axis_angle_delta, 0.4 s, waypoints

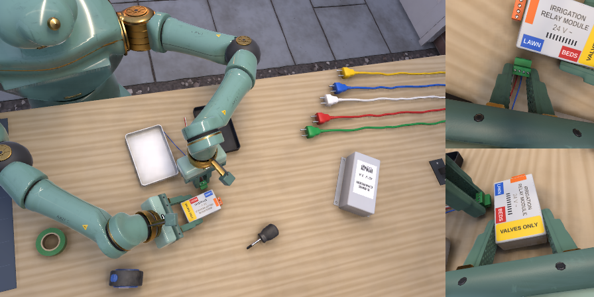R 718 197 18, -4 85 -53, 100 4 0, 56. L 655 249 18, 22 2 -98, 9 -100 0, 19. Camera 838 66 857, -27 30 -92, 40 90 18

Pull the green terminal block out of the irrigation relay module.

right position: -0.3 0.1 0.0; rotation: -0.49 -0.62 -0.61 0.8; gripper: 4.6
left position: -1.2 -0.1 0.0; rotation: 0.05 0.94 0.34 0.4; gripper: 0.0
